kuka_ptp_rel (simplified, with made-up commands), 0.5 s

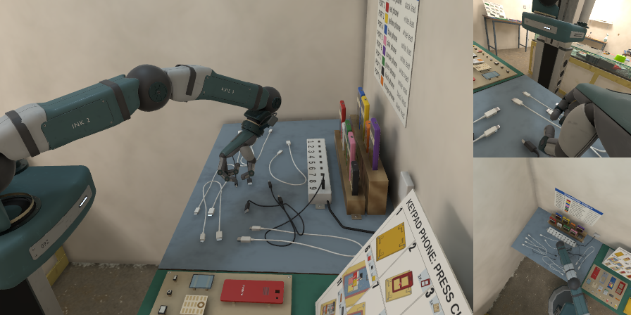R joints -48 76 41 107 -140, 435 361 79, 13 -43 -89, -96 -28 0, 4, tips 18 33 106, 18 61 108, 6 43 74. Torso joints 678. Base. Camera 619 -487 606, -19 87 -46, 98 15 -11

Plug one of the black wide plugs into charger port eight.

PTP_REL {A1 -0.02, A2 -0.25, A3 0.25, A4 -0.03, A5 0.01}
SET_torso({t1 -48.7})
